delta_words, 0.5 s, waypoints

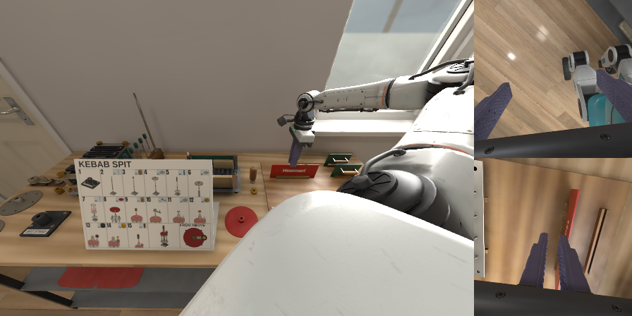R 239 429 527, 0 100 0, 0 0 100, 17. L -312 196 -197, 0 100 0, 61 0 79, 128. Base. Head -52 38. Camera 561, 0 61 79, 100 0 0

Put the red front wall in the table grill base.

R right 29 down 35 away 27 tipaway 0 L right 0 B500500500
